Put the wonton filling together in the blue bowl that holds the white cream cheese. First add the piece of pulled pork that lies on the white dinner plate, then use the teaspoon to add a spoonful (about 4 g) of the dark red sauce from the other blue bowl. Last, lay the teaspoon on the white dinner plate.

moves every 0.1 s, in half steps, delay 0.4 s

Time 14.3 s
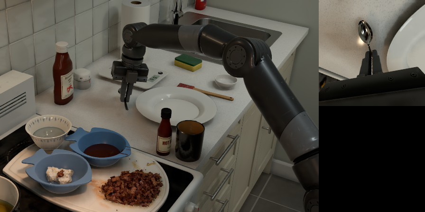C529 R484701611490599498597510522006e563628544

R487460395493510499500
R483468392491510500500
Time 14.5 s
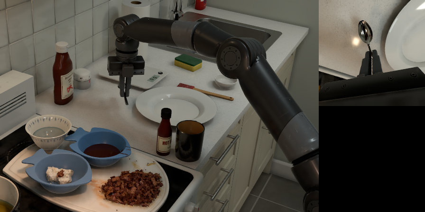C529 R483694606499600500598501521006e560626540

R482478391488510500500
R484484390488510500500e512466464
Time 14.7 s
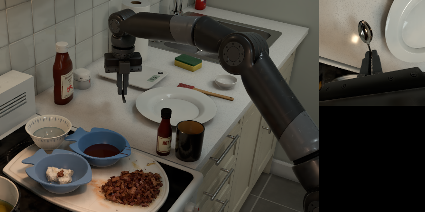C529 R482689599501600499598499519006e560619535

R484490390490510499500e513470465
R484492390490510499500
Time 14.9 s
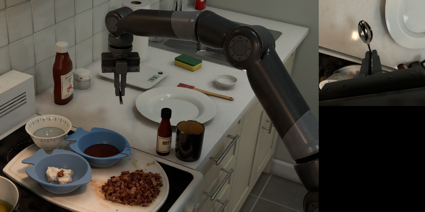C529 R480683585501600497599499514006e562613529

R484496390488510500500
R485498391487510501500
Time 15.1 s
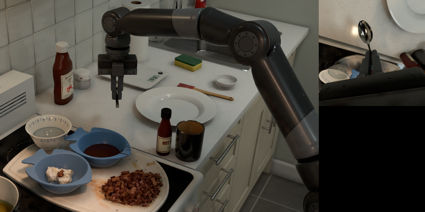C529 R479681573501600493599500511006e563609524

R486500398487508501500
R486500405487506501500
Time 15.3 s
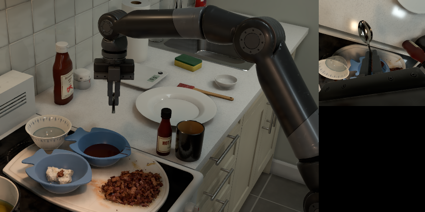C529 R477679561501599489600499507006e565605520

R489500428489506501500
R492500454494504501500
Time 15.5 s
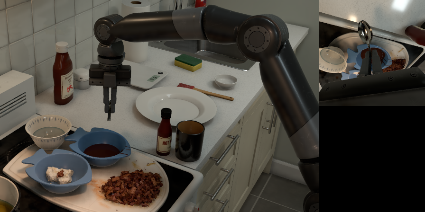C529 R476679552501599487600499504006e566602516

R496498477
hold
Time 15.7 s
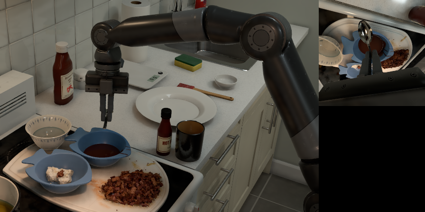C529 R474679538501598481600499500006e566600513

R500500500
hold
